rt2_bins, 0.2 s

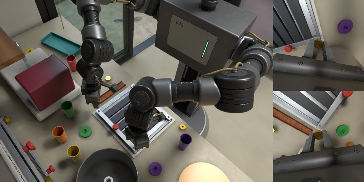R 563 -149 88, 0 0 -100, 76 65 0, 24. L 586 92 87, 0 0 -100, 59 81 0, 24. Base. Camera 855 281 886, -46 -35 -82, -64 77 3

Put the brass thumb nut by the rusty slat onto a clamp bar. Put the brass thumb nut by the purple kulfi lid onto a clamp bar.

0 130 133 129 128 128 142 213 132 122 129 128 128 181 213 128 128 128
